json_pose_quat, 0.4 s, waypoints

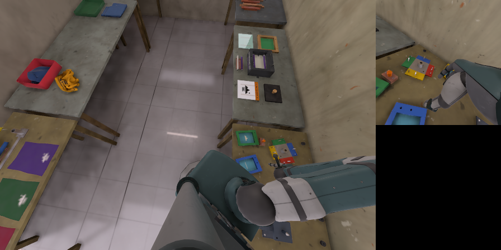R 406 -186 1002, 21 16 -97, 63 -78 0, 47, tips 15 5 124, 15 89 125, 6 44 74. Base. Camera -18 210 1850, 27 24 -93, 66 -75 0
{"arm": {"position": [0.406, -0.186, 1.002], "rotation": [0.042, -0.935, -0.329, -0.125], "gripper": 0.047, "thumb": [0.015, 0.005, 0.124], "index": [0.015, 0.089, 0.125], "middle": [0.006, 0.044, 0.074]}, "base": [0.000, 0.000, 0.000]}

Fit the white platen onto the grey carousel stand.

{"arm": {"thumb": [0.015, 0.004, 0.124], "index": [0.016, 0.090, 0.125]}, "base": [0.028, -0.003, -0.232]}
